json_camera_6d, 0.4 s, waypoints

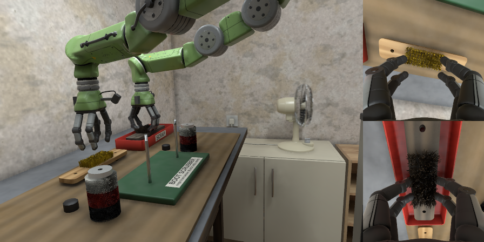R -149 28 1011, 6 98 17, 94 1 -35, 41, tips 18 -28 145, 18 29 146, -18 29 146, -18 -28 146. L -253 60 725, 6 98 18, -15 19 -97, 63, tips 18 40 147, 18 -39 146, -18 -40 147, -18 39 146. Base. Camera 267, -6 -98 -18
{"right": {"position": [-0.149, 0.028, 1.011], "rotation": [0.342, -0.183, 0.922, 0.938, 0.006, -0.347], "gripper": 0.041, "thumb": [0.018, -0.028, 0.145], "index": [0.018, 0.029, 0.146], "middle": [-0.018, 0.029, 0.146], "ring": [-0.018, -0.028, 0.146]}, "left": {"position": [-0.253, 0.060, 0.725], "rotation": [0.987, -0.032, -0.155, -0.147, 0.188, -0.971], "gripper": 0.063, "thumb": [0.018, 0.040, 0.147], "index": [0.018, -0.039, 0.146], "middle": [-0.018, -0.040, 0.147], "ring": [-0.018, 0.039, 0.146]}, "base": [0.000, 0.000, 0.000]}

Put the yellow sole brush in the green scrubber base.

{"right": {"position": [-0.148, 0.037, 1.013], "rotation": [0.342, -0.184, 0.922, 0.938, 0.008, -0.346], "gripper": 0.026, "thumb": [0.018, 0.011, 0.125], "index": [0.018, -0.025, 0.111], "middle": [-0.018, -0.024, 0.112], "ring": [-0.018, 0.025, 0.112]}, "left": {"position": [-0.256, 0.062, 0.717], "rotation": [0.520, 0.121, -0.845, -0.852, 0.145, -0.504], "gripper": 0.064, "thumb": [0.018, 0.040, 0.147], "index": [0.018, -0.040, 0.146], "middle": [-0.018, -0.040, 0.146], "ring": [-0.018, 0.040, 0.146]}, "base": [0.000, 0.000, 0.000]}
